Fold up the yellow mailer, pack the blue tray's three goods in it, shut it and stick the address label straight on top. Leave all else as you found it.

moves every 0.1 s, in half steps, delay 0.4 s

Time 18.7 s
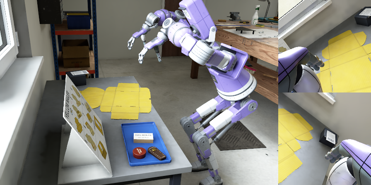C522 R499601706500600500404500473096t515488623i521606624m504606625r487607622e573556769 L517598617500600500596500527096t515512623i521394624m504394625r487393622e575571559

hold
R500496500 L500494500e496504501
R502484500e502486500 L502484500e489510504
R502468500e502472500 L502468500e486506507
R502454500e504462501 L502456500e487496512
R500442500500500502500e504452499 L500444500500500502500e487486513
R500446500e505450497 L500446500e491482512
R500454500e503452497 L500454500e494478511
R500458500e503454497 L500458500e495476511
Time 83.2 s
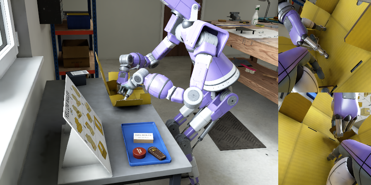C522 R478658632494600501485500401072t515487623i515606624m507543574r490540566e524626713 L478653595454588487528500404014t516475606i518436607m507456567r490459561e568625546

L506476499501500496500
L522456503501500494500t500499500
Ri501485504 L543444507502500490500
L567452510504500482500
L587476513507500477500
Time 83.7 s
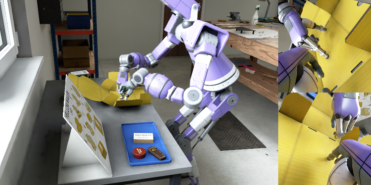C522 R478658632494600501485500401073t515487623i515606624m507543574r490540566e524626713 L478651595455588487528500404013t517474606i517433608m507457574r490459566e568625546

Rt502519504 L597496515508500473500
Rt502518504 L599502515508500471500
Rt502517504 L585502512508500473500
L567502511507500479500
Rt502516504 L541502507503500486500
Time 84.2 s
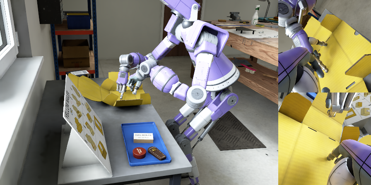C522 R478658632494600501485500401073t515487623i515606624m507543574r490540566e524626713 L495642598466594490528500404013t517473606i517433608m507457574r490459566e571621541

Rt502515504
L500502500
Rt502514503
Li500501499
L498512500t500496500i500505500
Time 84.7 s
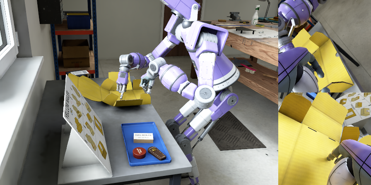C522 R478658632494600500485500401073t515486622i515605624m507543574r490540566e524626713 L513642601483598495529500404013t517473606i517433608m507457574r490459566e579619537

L500530500e516512510
Rt502514504 L500540500t500496500i500505500
L500536502t500497500i501505500
Ri502486503 L498522502i501505500
L498510500t500498500i500505500
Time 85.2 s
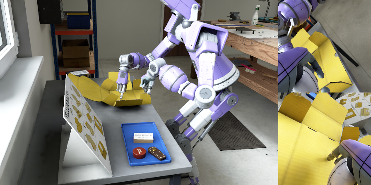C522 R478658632494600500485499401074t515486622i515605624m507543574r490540566e524626713 L513642601483598495529500404011t517472606i517435608m507457574r490459566e580619537

Lt500497500i500505500
L498502500t500497500i500505500
Lt500497500i501505500
Rt501514504 Lt500500499i500502499
Lt501496497i501504496m500500497r500500498
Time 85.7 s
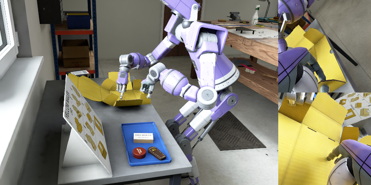C522 R477658632494600500485499401074t515486622i515605624m507543574r490540566e524626713 L513649601483598495529500404002t517467606i518443608m507457574r490459566e583621539

Lt502491494i502507493r500500497
Lt502488493i502509493m500500497
Li501508495m500500497r500500497
Rt501515504i501486504 Lt501488494i500509496m500500497r500500497
Lm500500497
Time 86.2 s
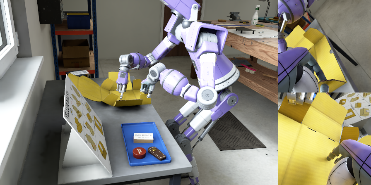C522 R477658632494600500485499401074t515486622i516605624m507543574r490540566e524626713 L513649601483598495529500404000t517465606i519448607m507456574r490459565e583621539

Lt502487494i501510495m500500497r500500497
Ri501486503 Li501510494m500500497
L493498496500500498500m500500497r500499497
L485494495501498496500
L470488496501498494500m500500497r500499498
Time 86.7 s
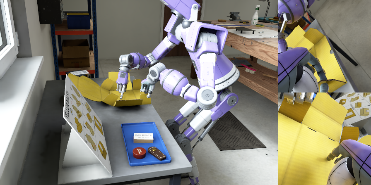C522 R477658632494600500485499401073t515486622i515605624m507543574r490540566e524626713 L513649601483598495528500404000t518464606i521449606m507456569r490459560e583621539

L460484495502500492500
L450486493502500490500
L446492494502500490500t502488493m500499498r500499499
L444500494502498490500
L446506492502498492500
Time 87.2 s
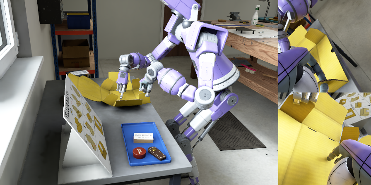C522 R478658632493600500485499401073t515486622i515605623m507543574r490540566e524626713 L511648601485599496529500404000t517464606i519449607m507456565r490458557e580621539

Rt502514504 L449514491502500492500
L449522489502500490500
L451528491502500490500
L455534490502500490500
L465534492502500492500
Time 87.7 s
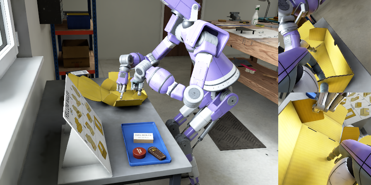C522 R478658632493600500485499401073t515486622i515606623m507543574r490540566e524626713 L500646600494600498529500404000t518463605i519449607m507455562r490457556e567621543

Rt502515504 L475530494501498494500
L482522496501498496500
Ri502486504
hold
hold
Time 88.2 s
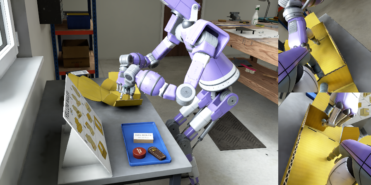C522 R477658632493600500485499401073t515486622i515605623m507543574r490540566e524626713 L490652597503600501528500404000t518463605i519449607m507455562r490457556e558621547

Rt503515504
hold
hold
Rt503516504
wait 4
R503508505t503515504i503486504
R503484505 Lt501489495i502511493
R502448502i502487503
R499414506498500498500t501501500i500497500
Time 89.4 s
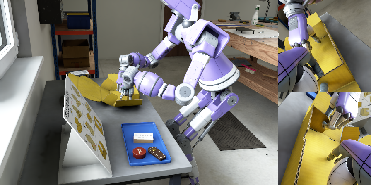C522 R477658632493600500485499401073t515487623i515606624m507543574r490540566e524626713 L489653597504600501529500404000t518463605i519449607m507455562r490457556e557621548

R493402521493500496500t498490498i498510498
R489410543485498493500t498488497i498513497
R481426568478498489500i498511497
R476442581474498486500t499495498
R478460571476498489500t499498499
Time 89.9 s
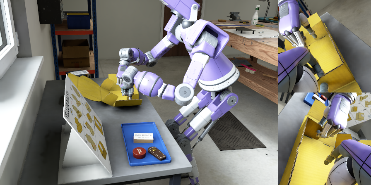C522 R478646633495600500485499401054t517499626i517592627m507543574r490540566e521623714 L488653597504600501529500404000t518463605i520449607m507455562r490457556e557621548

R485474552481498492500
R492486529489498494500
hold
hold
R498502500
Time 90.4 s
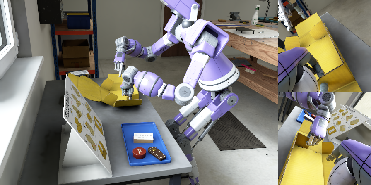C522 R474629649504598481486482403070t515488623i515604624m507543574r490540566e522617726 L488653597504600502529500404000t518463605i520449607m507455562r490457556e557621548

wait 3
Li502511492
Rt505502501i501504498m500500501
Rt533523502i503512495m499499515r500499507
Rt557553490i507528484m497529545r499506531
Rt554580470i509536476m497581544r495546553
Rt517589454i509529477m499602514r494598528
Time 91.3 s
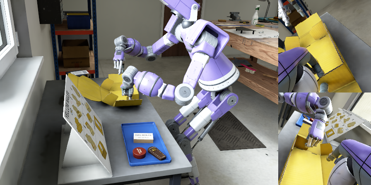C522 R473628651506597478486479403071t515488623i515604624m507543574r490540566e523616728 L488653597504600501529500404000t518463605i520449607m507455562r490457556e557621548

Rt490566461i506518483m501578487r495592504
Rt479537478i502506493m501534482r494555483
Rt489513491i501504495m500511491r498515489
Rt491506498i500502497m500507493r498509491
R500508500497502503500t494503499i500501499
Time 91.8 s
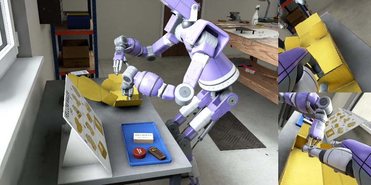C522 R473628651506597478486479403045t580565598i524637605m503614625r489584621e523616728 L488653597504600501529500404000t518463605i520449607m507455562r490457556e557621548

R502520502490506510500
R503536503480512516500t499500500r500501499
R505550505472518525500t499501500
R505560505467520530500
R507564506465520531500
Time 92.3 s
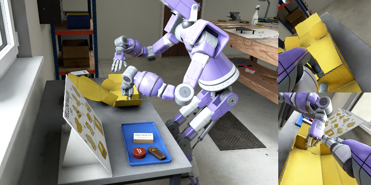C522 R473629651504597476486477404031t557603575i527644596m504653602r482645598e523616728 L488653597504600502529500404000t518463605i520449607m507455562r490457556e557621548

R504564509470520526500t501500500e607550478
R500568518477516522500t500500499
R497564522487510514500t499501500
R495558523
R496548518
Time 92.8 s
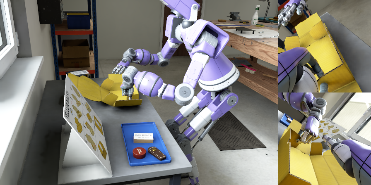C522 R474642652477585453480449417030t556604575i527644597m504654602r482645597e546627731 L488653597504600502529500404000t517463605i520449607m507455562r490457556e557621548

R497534505
R500526498
R501518496
R500516498
Rt502498502
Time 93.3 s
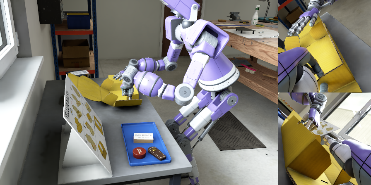C522 R473656656468579448479440423030t556604574i527644597m504654602r482645597e559633726 L488653597504600501529500404000t517463605i520449607m507455562r490457556e557621548

R498514498
Rt503497503 Lt502490496i503512491
Rt504497504
Rt504496504 L498502500
hold
Rt501497505
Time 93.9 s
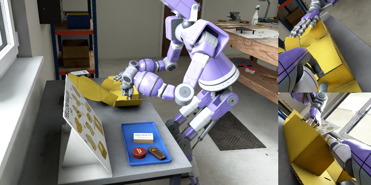C522 R473658656468579447479440423028t553606572i527644597m504654602r482645597e559634725 L488653597504600501529500404000t517463605i519449607m507455562r490457556e557621548

Rt501497505
L498502500
Rt501497505
Rt502496504
Rt502496505
Rt502496505 Lt501493497i502509493
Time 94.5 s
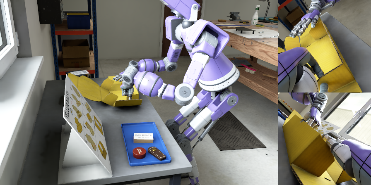C522 R473658656468579447479439423029t557604573i527644597m504654602r482645597e559634725 L488653597504600501529500404000t517463605i519449607m507455562r490457556e557621548

Lt500498499i500503498
Rt503496504 Lt500501500i500499500
Rt504496504 Lt500502500i500498500
Lt500502500
R500516498t503496503 Lt500503501i499497500
Rt504496503 Lt500506502i499492501m500501502r500501502
Lt500508500i498487501m500501506r500501505
Rt504497503 Lt500506500m500501508r500501506
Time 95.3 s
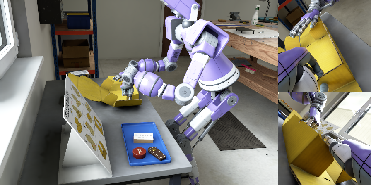C522 R473658656469579447478440423030t554604575i527644597m504654602r482645597e559634725 L488653597504600501529500404000t517465605i519448607m507455562r490457556e557621548

Rt505497503 Lt500502500i499493500m500502508r500501505
Lm500500506r500501505
Lm500501504r500501504
Rt504496504 L500502500m499500504
Rt504495504 Lm499500504
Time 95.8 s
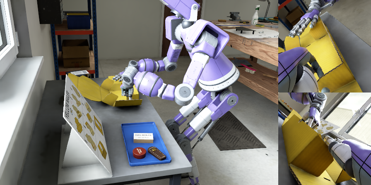C522 R473658656469579447478440423030t554604575i527644597m504654602r482645597e559634725 L488653597504600501529500404013t517473606i517435608m507456569r490458561e557621548

Rt504495504 L498498500r500500501
Rt504495505 L494482499m500499503
Rt506496504 L484460497500500502500
Rt507495503 L461440492498500508500m500500499
Rt504496503 L436436484497502514500
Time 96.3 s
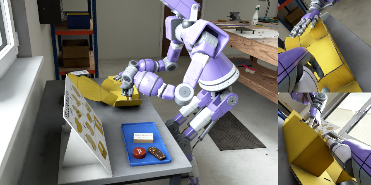C522 R473657656469579447478440423029t554604574i527644597m504654602r482645597e559634725 L488653597504600501529500404013t517473607i517433608m506457574r490460565e557621548

Rt503496504 L413454477493502521500
Rt498499504 L404476473493500525500
Rt502497503 L419490476493500523500
Rt503497503 L439492481494500519500
Rt504496503 L467496491
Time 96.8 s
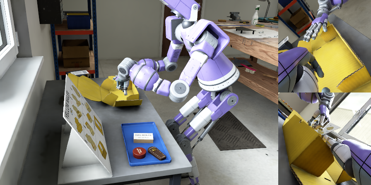C522 R473658656469579447478440423031t559602574i527644597m504654602r482645597e559634725 L479641595497600499528500404013t517473607i517433608m506457575r490459566e550617548

Rt504496504 L488500497
hold
Rt505496504
L498506500t500497500i500503500
L498522502t500495500i500505500
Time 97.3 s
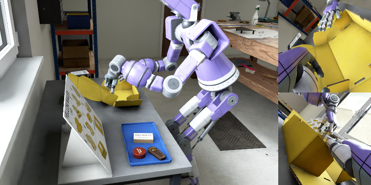C522 R473657656469579447478440423030t555604574i527644597m504654602r482645597e559634725 L463638590482598495528500404013t517473607i517433608m506457575r490459566e542612550

Rt504495504 L495538503500502500500
L498538502i500505500
Rt505495503 L498528502i500505500
Rt506496503 L500516500t500499500i500505500
Rt508495502 Lt501498500i501505500
Rt508495502 Lt501497500i501505500
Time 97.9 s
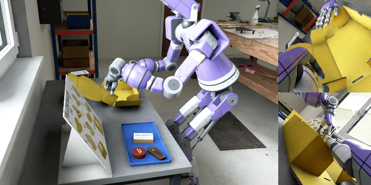C522 R473658656469579447478440423030t554604575i527644597m504654602r482645597e559634725 L462643590482598495528500404006t517468607i518437608m506457575r490459566e542613551

Rt504497503 Lt500497500i501505500
Rt507496503 Lt500501499i501505499
Rt505496503 Lt500500499i500502499m500500499
Rt505496504 Lt501495497i501504497m500500497r500500498
Lt501488494i501509494r500500497
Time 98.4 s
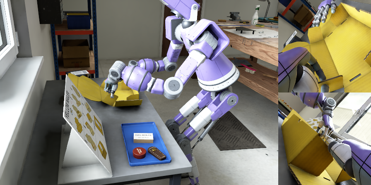C522 R472658656469579447478440423030t554604574i527644597m504654602r482645597e559634725 L462646590482598495528500404001t518466607i519444608m506457575r490459566e543615552

Rt505496504 Lt501486493i502510493m500500497r500500497
Rt505495504 Lt501488494m500500497r500500497
Rt505495504 Lt501488494i500510494m500500497r500500497
Lm500500497
Rt506496503 Lm500500497r500500497
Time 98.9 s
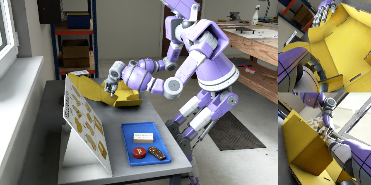C522 R473658656469579447478440423030t555604574i527644597m504654602r482645597e559634725 L462646590482598495528500404000t518464605i522449606m506456572r490459564e543615552

Rt507496503 Lm500500497
Rt505496503 Lm500500497r500499497
Rt505496503 Lt502492496i502507496m500500497r500499497
Rt506495503 Lt502495498i501505498m500500497
L498502500m500499498r500499498
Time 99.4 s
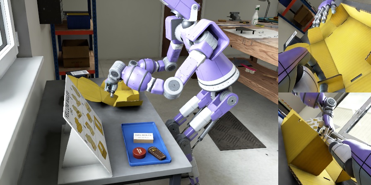C522 R473658656469579447478440423030t555604575i527644597m504654602r482645597e559634725 L462645590482598495527500404000t517463606i519448607m506456568r490459560e543615552

Rt504496503 Lt500494497i498506496
Lt501495497i500505496m500499499r500498499
Rt504496504 L504502501500500502500i500505497
R502516498501498504500t504496504 L512502503499500506500
L521504507498500510500
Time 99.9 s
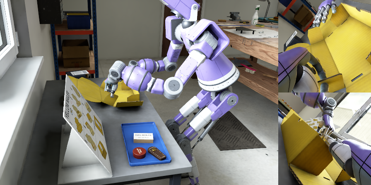C522 R473658656469579447478440423030t556604574i527644597m504654602r482645597e559634725 L462645590482598495528500404000t518463606i521449607m506456563r490458556e543615551

L532510511495500513500i501505497
Rt505496503 L540518513494498517500t501493497i501506496
L542524515494500517500t501492496i501508495
L542530513494500517500t502491496i502509495
Rt505496503 L537536508494500517500t502490496i502510494
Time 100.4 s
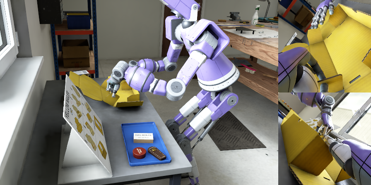C522 R473658656469579447478440423030t555604574i527644597m504654602r482645597e559634725 L464645591478597494527501404000t518463606i519448607m506455562r490456555e546616550

L531536507494500517500t502489495i500511492
L522534503495500513500i502511493
Rt505496504 L514528503496500509500
hold
L500514498
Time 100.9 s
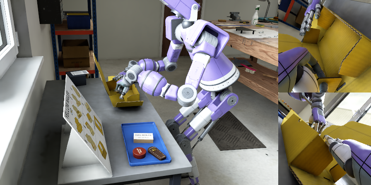C522 R473658656469579447478440423030t555604574i527644597m504654602r482645597e559634725 L474649594463592490528501404000t517463605i520448607m506455562r490456555e560622547

R500516500t504495504
hold
hold
R504518499503500497500t505496503
R509520498503500488500t506496503
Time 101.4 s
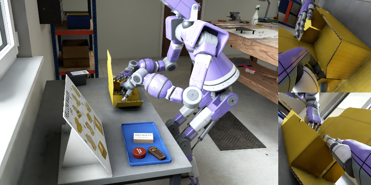C522 R473658656469579447478440423030t556604574i527644597m504654602r482645597e559634725 L477653595455588487528500404000t518463605i519449607m506454561r490456555e567624546

R513524497503500478500t507496503
R515526495502500472500
R515526495502498470500t504497502
R514524493504496472500t504496502
R511522494503496478500
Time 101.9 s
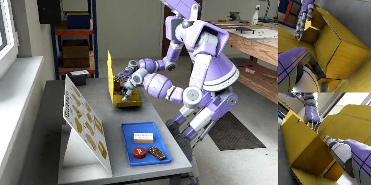C522 R473658656472580447475441423030t553604575i527644597m504654602r482645597e558634726 L477653595455588487528500404000t518463605i520449607m506454561r490456555e567624546

R510520494503496484500t503497503
hold
R506518499 Lt502489495i502512492
Rt500498503r498497504
Rr498496504
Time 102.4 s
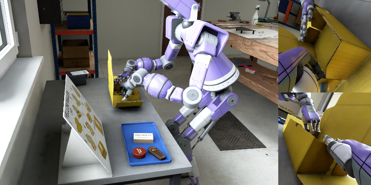C522 R477660655495584447461449423031t556603574i527644597m504654602r483647595e554632728 L477653595455588487528500404000t518463605i519449607m506454561r490456555e567624546

Rr498496504 L498502500500500500500
Rr497496505
Rt501498502r497496504
hold
Rr498495506 L498500500500500500500
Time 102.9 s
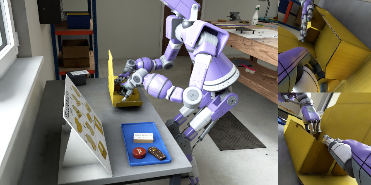C522 R478660655497585447461450423030t555603575i527644597m504654602r483646595e553631728 L477653595455588487528500404000t518463605i520449607m506454561r490456555e567624546

Rt501499502r498496505
Rt501499502
Rt500499502
Rt497499502 Lt502490495
Rr499494506 Lt501495498i501506496
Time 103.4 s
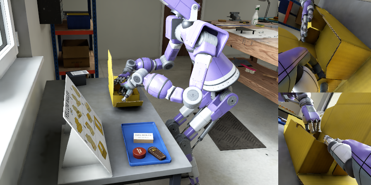C522 R478661655497585447461450423030t554604574i527644597m504654602r482646596e553631728 L477653595454588487528500404000t518463606i520449607m506455562r490456555e567624546

Rt499499502r499494507 Lt500501500i500500501
Rt502498502r500495506 Li500499500
Rt502499502r500495506 Lt499502500i499498500
Rt501499502 Lt500502500i500497500
Lt500504501i499496500
Rt498499502 Lt500509500i499488500m500501505r500502504
Lt499509501i498488500m500501506r500503506
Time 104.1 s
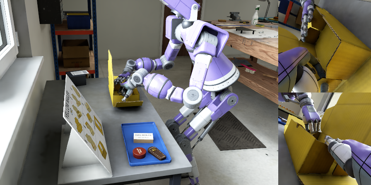C522 R478660655496585447461450423029t552604574i527644597m504654602r482645597e554631728 L477653595455588487528500404000t518464606i520448608m506455562r490456555e567624546

Rt498499502r498496505 Lt499505501m500500506r500502507
Rt500499502r498496504 Lt499501500i498496500m500500506r500501506
L498504500m500499506r500501505
Rr498496504 Lt500499499m500500505
Rt499499502r498496504 Lm500500505
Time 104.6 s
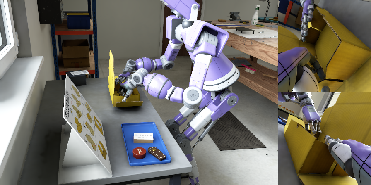C522 R478660655496585447462450423029t551605574i527644597m504654602r483644598e554631728 L477652595455588487528500404011t518472606i519437608m506456565r490458558e567624546

Lm500501503
L502490500500500498500
Rr498497503 L506476501501500496500m500501500
Rt500499502 L513450499503500497500
L520424494509500496500
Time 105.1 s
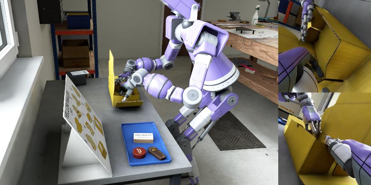C522 R478661655496585447461450423029t552605574i527644597m504654602r483644598e554631728 L477653595455588487528500404013t517473606i517433608m506455573r490460565e567624546

L524414483516502491500
Rr498497504 L524424474525504487500
L521440468532506484500
Rr498497504 L520450465534506483500
Rr498496504 L518454463534504483500
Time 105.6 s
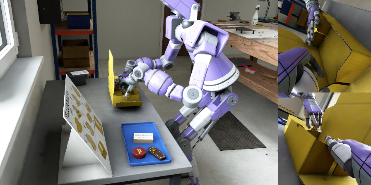C522 R478661655496585447461450423029t551605574i527644597m504654602r482644598e554631728 L480643595456589489528502404012t517473606i517433608m506457575r490460566e566622543

Rr498496504 L518456465534504483500
L515462470530504486500
Rr499497504 L511472478521504490500
L507482485514502493500
hold
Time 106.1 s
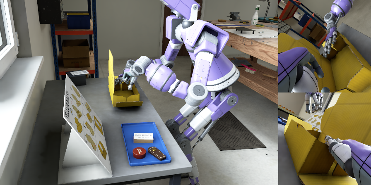C522 R478661655496585447462450423029t551605574i527644597m504654602r482646597e554632728 L487627588468594515525524406012t517473606i517433608m506457575r490460566e569615536

hold
hold
Rr499494506
Lt500501502i500498503m500500501
Lt501508510i499490512m499499513
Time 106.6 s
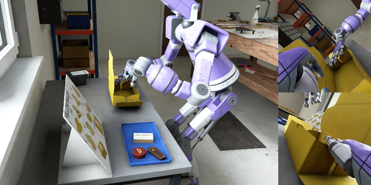C522 R478660655496585447462450423029t551605574i527644597m504654602r482647596e554631728 L490620583476592532526538411012t517473606i517433608m506457575r490460566e570614534

Lt502521517i500477517m498488534
Rr499496504 Lt499533515i503467512m499458546
Lt500530507i506474504m501445535
Lt498518500i506486499m502451516
Rr500496504 Lt498508498i504495499m502473502
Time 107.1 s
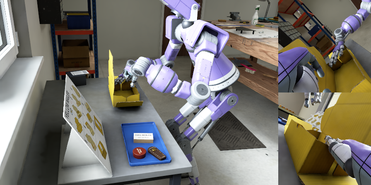C522 R478661655496585447461450423029t551605574i527644597m504654602r482644598e554632728 L490620583476592532526538411020t518477612i516426617m506457582r490460566e570614534

Lm501488500
Li501499500
Rr499497504 Lm500498500
hold
Rr499497504
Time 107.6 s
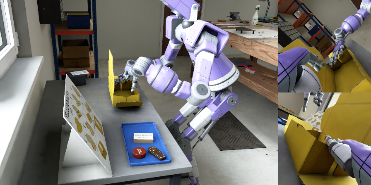C522 R478661655496585447461450423029t551605574i527644597m504654602r482643599e554631728 L490620584476592532526538411096t517510623i523395624m506398625r490460566e570614534

Rr499498502
hold
Rr499498503
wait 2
Rr498497503
Rr498497504
Rr498497504
Rr499496505
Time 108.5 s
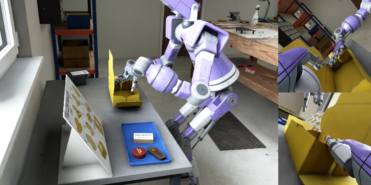C522 R478660655496585447462450423029t551605574i527644597m504654602r483647595e554631728 L490620584476592532526538411096t515512623i524394624m507393625r490460566e570614534

Rr499495506
hold
hold
Rr499496505
Rr499495505
hold
